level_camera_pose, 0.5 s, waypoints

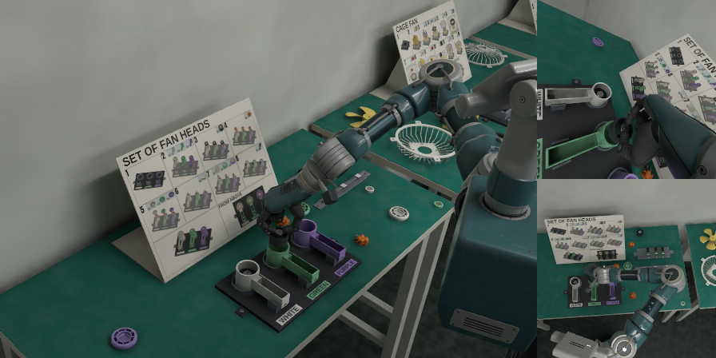R 92 938 1132, 0 100 1, -100 0 -7, 6, tips 18 31 107, 18 60 108, 6 44 65, -10 42 57, -22 42 52. Base. Camera 1035, 4 57 82, 100 -7 0
R523735533500600501400500493006t500500500i500500500m500500500r500500500l500500500 B500500500

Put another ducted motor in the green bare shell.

R523740533500600501400500493000t500502498i500496498
